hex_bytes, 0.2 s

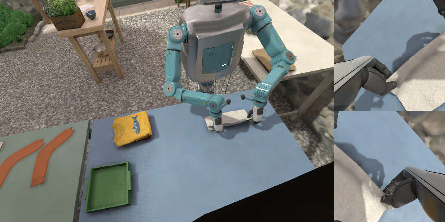R 190 890 523, -7 92 40, 15 40 -90, 1, tips 15 32 125, 21 48 125, 7 48 126. L 404 889 567, -7 92 39, -14 -40 91, 1, tips 17 -40 123, 21 -57 125, 4 -56 125. Base. Camera 938, -10 80 60, 99 12 0

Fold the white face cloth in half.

7FD8988578537F0804FFF8008008008008008008008008008027688587C07FF7E5FFF800800800800800800800800800800800800
